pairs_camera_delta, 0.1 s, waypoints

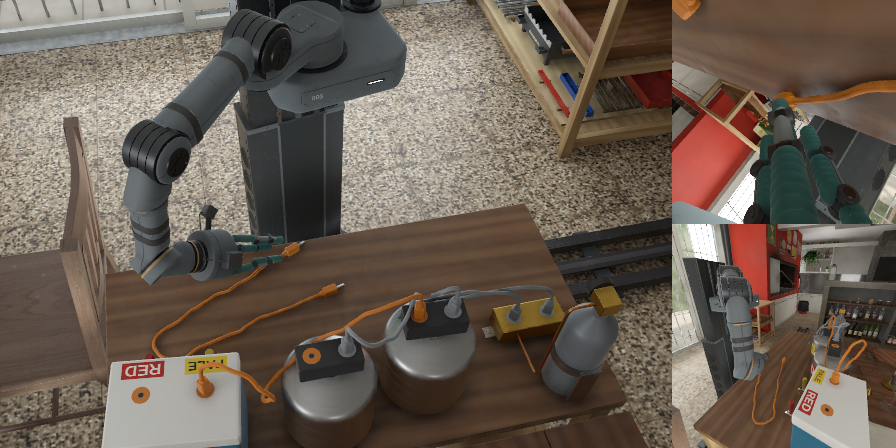R -137 54 1528, 67 -5 74, -44 78 45, 31. Base. Camera 1265, 1 -63 -77

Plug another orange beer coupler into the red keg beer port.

position x=+25 y=+1 z=+25 rotation rx=-0.2 ry=+0.4 rz=+1.1 | base forward=+0 left=+0 turn_left=+0.0
